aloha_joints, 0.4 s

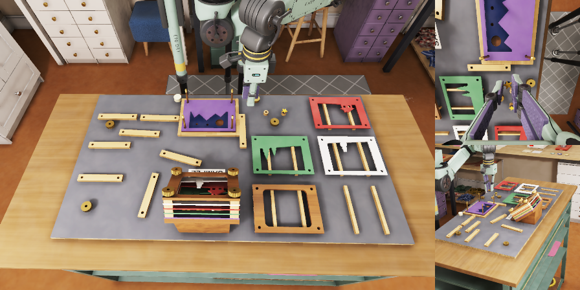R joints -77 110 60 129 56 99 44, 532 28 965, 0 0 -100, -97 24 0, 16. Torso joints 577. Base. Camera 997 -160 1508, -52 10 -85, 22 98 -2
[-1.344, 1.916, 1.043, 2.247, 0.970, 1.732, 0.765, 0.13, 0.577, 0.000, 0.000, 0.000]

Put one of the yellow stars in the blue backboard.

[-1.046, 1.962, 1.073, 2.232, 0.958, 1.683, 0.488, 0.10, 0.577, 0.000, 0.000, 0.000]
